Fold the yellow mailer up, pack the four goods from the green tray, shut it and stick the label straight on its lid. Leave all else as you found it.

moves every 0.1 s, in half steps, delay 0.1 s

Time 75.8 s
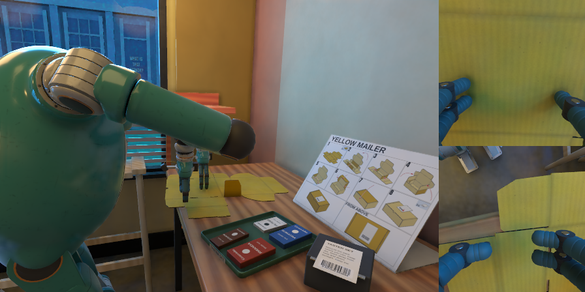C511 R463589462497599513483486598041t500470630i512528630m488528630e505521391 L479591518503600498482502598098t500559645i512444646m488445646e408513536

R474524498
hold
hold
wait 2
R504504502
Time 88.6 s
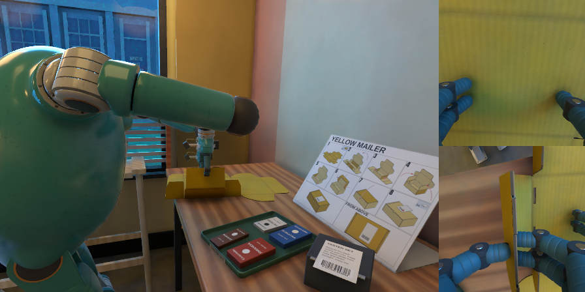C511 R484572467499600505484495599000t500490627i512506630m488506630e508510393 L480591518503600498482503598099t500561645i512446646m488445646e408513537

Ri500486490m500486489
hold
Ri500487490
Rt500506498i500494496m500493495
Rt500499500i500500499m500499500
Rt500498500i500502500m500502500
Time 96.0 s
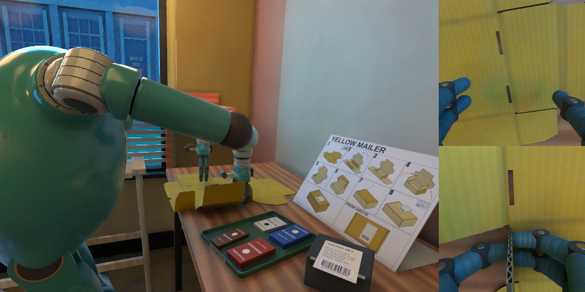C511 R519597467500600499461501592000t500491628i512507630m488506630e505517396 L479583520501600500483500599097t500557646i512444647m488443647e408508538

R520500471500488500500
hold
R500500500
hold
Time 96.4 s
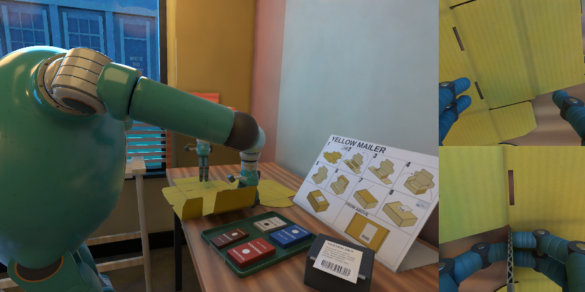C511 R522597462500600499455500589000t500491628i512506630m488506630e506517393 L479583520501600500483500599097t500557646i512444647m488443647e408508538

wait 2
Rt500507496i500494497m500494496
Rt500499500i500499500m500499500
Rt500498500i500501500m500501500
Rt500497500i500503500m500503500
Rt500497500i500504500m500504500
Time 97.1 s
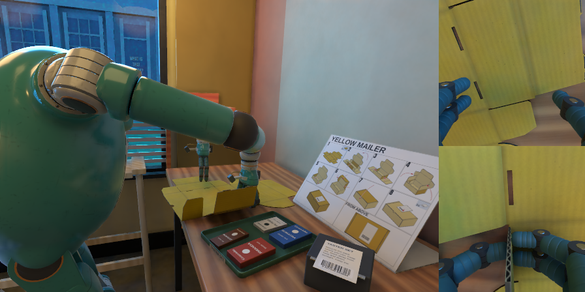C511 R523597462500600499455501589000t500489629i512507630m488507631e506517393 L479583520501600500483500599097t500557646i512444647m488443647e408508538

Rt500495500i500507500m500507500
hold
hold
hold
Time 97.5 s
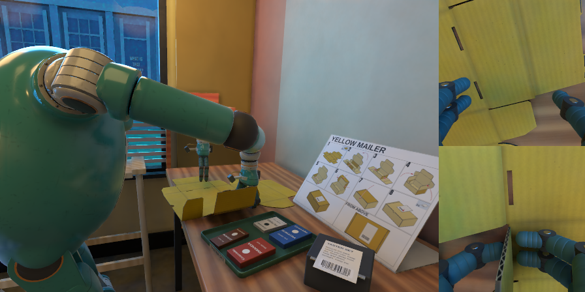C511 R523597462500600499455501589012t500484629i512514630m488514630e506517393 L479583520501600500483500599097t500557646i512444647m488443647e408508538

hold
R500480500t500500501e506482498
R500446500
R500418500
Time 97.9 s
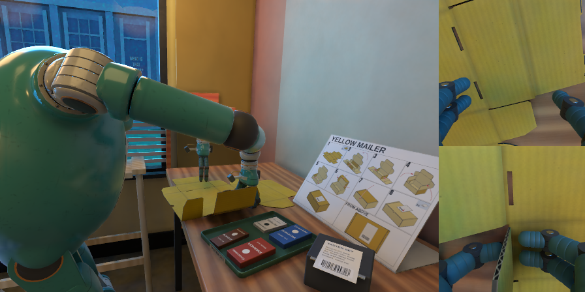C511 R523594462500600499455501589014t500484629i512515630m488515631e508513392 L479583520501600500483500599097t500557646i512444647m488443647e408508538

R500412500
R480422505
R447442510
R419462514
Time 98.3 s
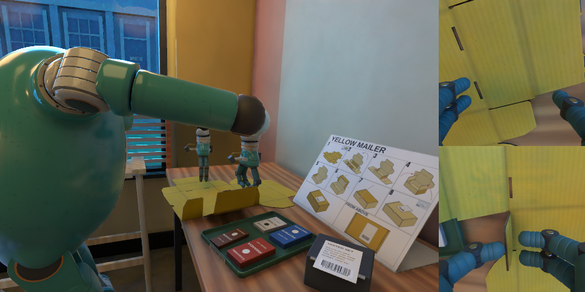C511 R520577463500600500455500589014t500484630i512515630m488515631e510506390 L479583520501600500483500599097t500557646i512444647m488443647e408508538

R404474517
R403482517e498492522
R411486516
R437490511
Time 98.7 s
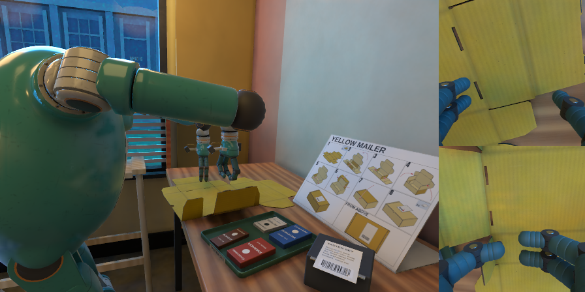C511 R500571466500600499455501589014t500484630i512515630m488515631e509504394 L479583520501600500483500599097t500557646i512444647m488443647e408509538

R469496506
hold
hold
hold
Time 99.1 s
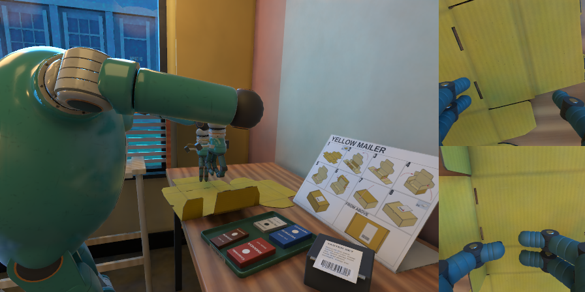C511 R494570467500600499455501589014t500484630i512515630m488515631e509504395 L479583520501600500483500599097t500557646i512444647m488443647e408508538

Rt500498503i500502503m500503503
Rt500486512i500515512m500515512
Rt500465518i500536518m500536518
Rt500454513i500548513m500547513
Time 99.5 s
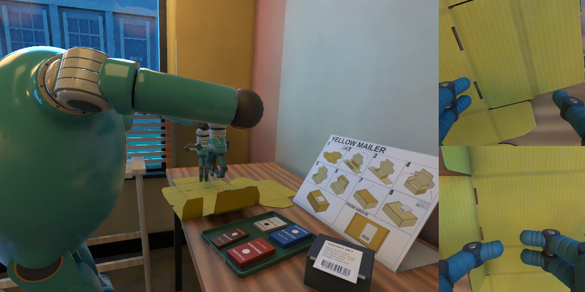C511 R494570467500600499455501589022t500480634i512519635m488519635e509504395 L479583520501600500483500599097t500557646i512444647m488443647e408508538

Rt500459504i500542504m500542504
Rm500525498
Rt500487497i500512497m500512497
hold
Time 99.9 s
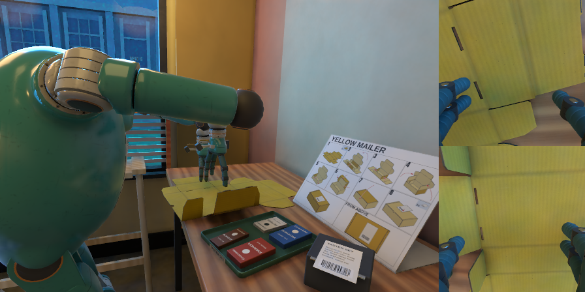C511 R494570467500600499455501589121t500431647i512569648m488569648e509504395 L479583520501600500483500599097t500557646i512444647m488443647e408509538

Ri500502499
Ri500501500m500501500
R497510508t500511500i500491500m500491500 L482502493498496500500t500492500i500508500m500508500
R491530519t500513500i500487500m500487500 L449504478494486498500t500488500i500511500m500511500
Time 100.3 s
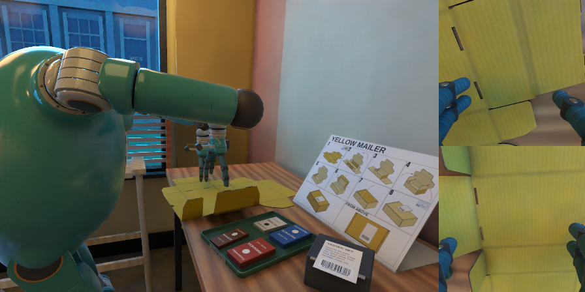C511 R494570467500600499455501589126t500425645i512574646m488574646e509504395 L479583520501600500483500599097t500557646i512444647m488443647e408509538

R488552521t500511500i500488500m500489500 L420506466490478495500i500511499m500511499e433500537
R493564512t500502500i500499500m500499500 L407508461488476495500t500494499i500511493m500511493e423498538
R498566504t500509502i500493502m500493502 L403508459486474497500t500496498i500512488m500512488
R500566500t500499500i500497500m500496500 L403512457486474499500t500496495i500512486m500513486
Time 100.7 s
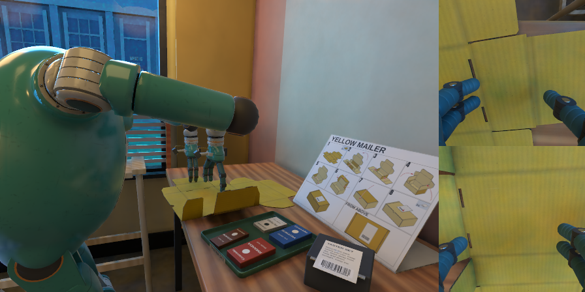C511 R492582470500600499455501589107t500438646i512562647m488563647e506512399 L462584512505600493468508594069t500545645i512459643m488459643e391509547

R502548500t500500499m500497499 L418520464490478497500t500494492i500510490m500510490
R500524500t500500499m500500499 L444540476492484497500t500491488i500503495m500503495
Rt500515501i500490501m500491501 L469542486t500489488i500503498m500502498
Rt500502500i500498500m500497500 L486522493498498502500t500492494i500501499
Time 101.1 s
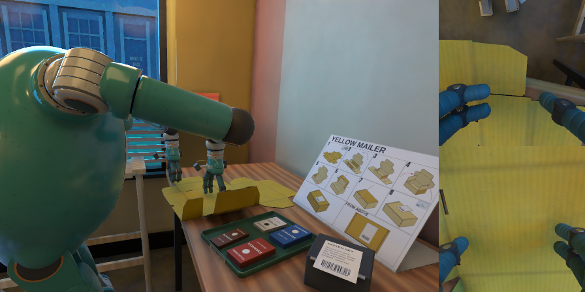C511 R492590470500600499455501589101t500440646i512558647m488558647e505515400 L448589506508599488455515588050t500538637i512470631m488470631e381512549

Rt500497499i500502499m500502499 L498504498t500496504i500505499m500506499
Ri500505499m500505499 Lt500507506i500501500m500501500
Lt500503499
Lt500499495
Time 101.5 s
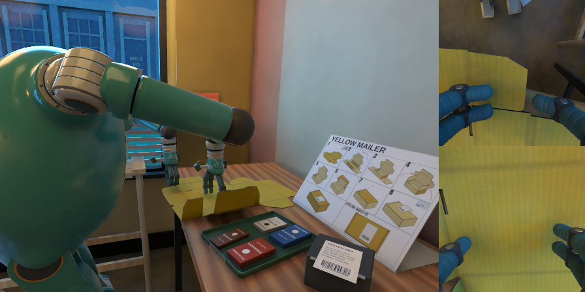C511 R492590470500600499455501589098t500442646i512557647m488557647e505515400 L446592505507599487454515588042t500532635i512473630m488473630e380513549

Lt500496495
Lt500499498m500501500
Lt500495498i500506498m500506498
Lt500498499i500500501m500500501
Li500499501m500498501
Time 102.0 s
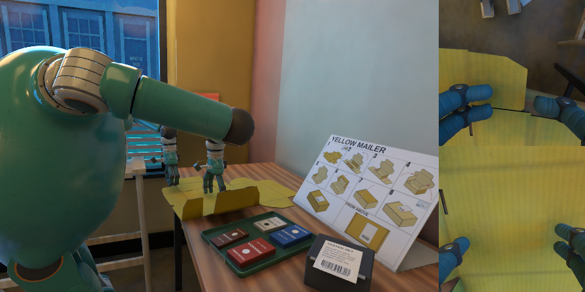C511 R492590470500600499455501589100t500441645i512558647m488558647e505515400 L446592505507599487455515588040t500531630i512473630m488474630e380513549

L500498500i500497501m500497501
L502496500
hold
hold
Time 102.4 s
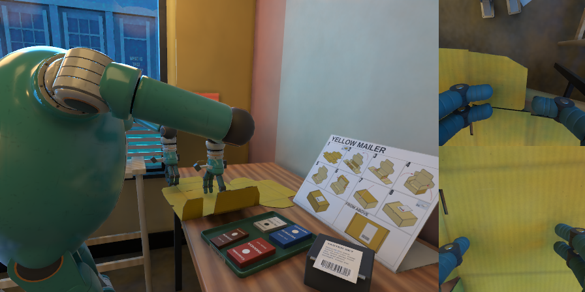C511 R492590470500600499455501589100t500441645i512558647m488558647e505515400 L446591505507599487455515588040t500529629i512472631m488472631e380513549

hold
R502516500 L500514500
R502532500 L500526498500498500500
R500536500 L500526498
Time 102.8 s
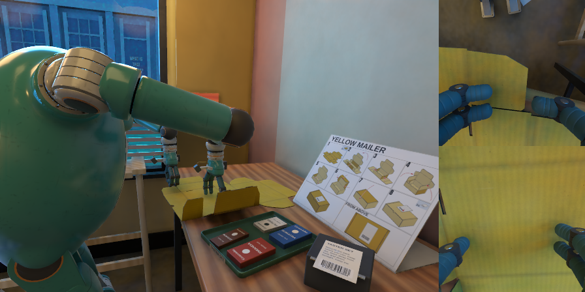C511 R492593470499600499455501589100t500441645i512558646m488558646e504517400 L446594505507599487454515588040t500529629i512472631m488472631e380515549

R502528500 L500518498
R502528498 L500512500
hold
R502528496i500502501
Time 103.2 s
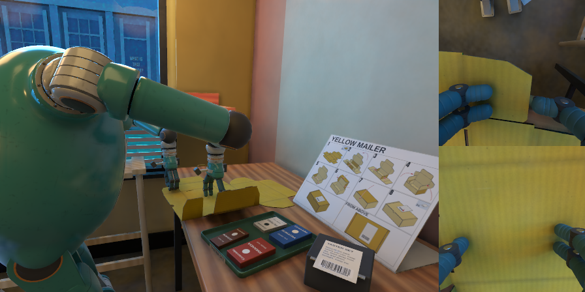C511 R492594471499600501455499589100t500440645i512557646m488557646e504517400 L446596504508599487454515587040t500529629i512472630m488472630e381516548

Rm500502501
Rt500502501m500503501 L504500502
R502530496i500503501 L506500494
L511496485m500499501
L511490487i500499501
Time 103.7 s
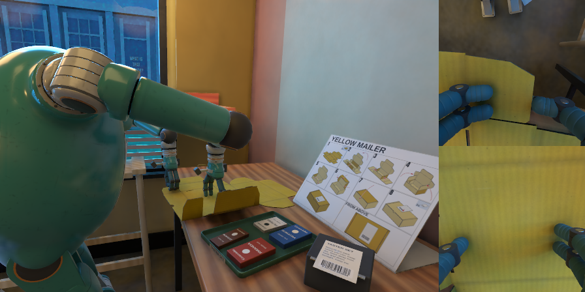C511 R492594471499600501455499589100t500440645i512557647m488557647e504518399 L447596503508599487454515587041t500530629i512473630m488473630e382517548

Rm500504500 L509484493498500498500
Rt500503502i500504500 L506474494486500493500t500496500
L507466492473500486500
Rm500505500 L509462491469500484500t500494499
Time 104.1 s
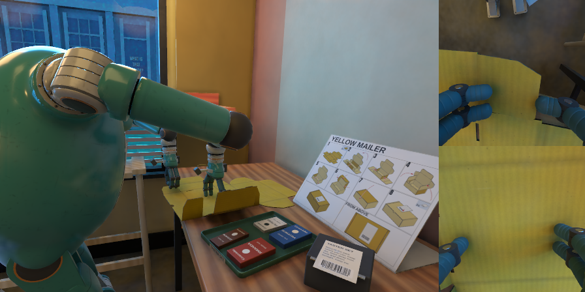C511 R492594471499600501455499589100t500440645i512557647m488557647e504518400 L447593502511598481454522586045t500534631i512472631m488472631e380516548

Rt500503501i500505500 L511460487471502486500t500493498
L514460479479502488500t500491498
Rt500504501 L518462469486500493500t500491498
Rm500506500 L527462456t500491498
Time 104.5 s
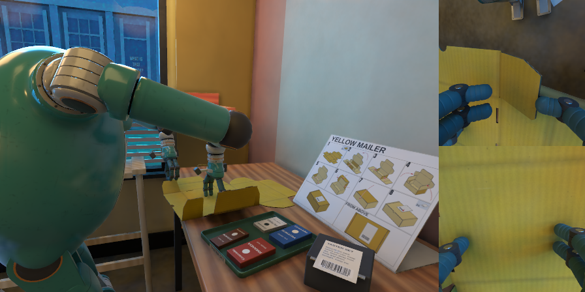C511 R492593471500600500454499589100t500440646i512557647m488557647e504517400 L449583499520592465457540581043t500532629i512472631m488472631e372512551

R500532498i500506500 L534466440t500491499e544496495
L537476433
L537484439t500497501
Rm500505499 L534504440506500502500t500499501
